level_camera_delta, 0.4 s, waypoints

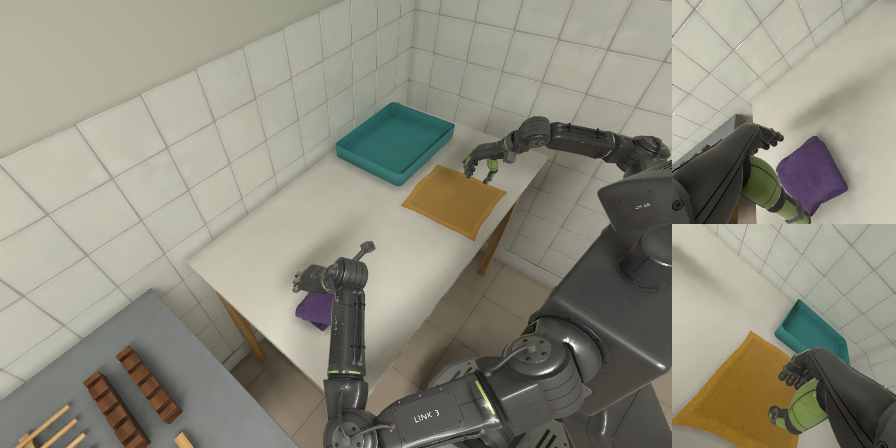R 394 769 854, 0 100 0, -77 0 64, 38, tips 15 20 125, 21 73 125, 4 73 125, -12 74 122, -28 76 109. L -89 824 493, -1 100 1, 80 1 -60, 96, tips 15 12 123, 21 -106 124, 4 -106 125, -12 -107 121, -27 -102 104. Base. Camera 1722, -5 75 66, 100 6 0

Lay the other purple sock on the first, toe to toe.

R500500500500500500499t500500500i500500501m500500500r499500500l500500500 L495585503500500500500t500500500i500500500m500500500r500501500l499498499 B500500500
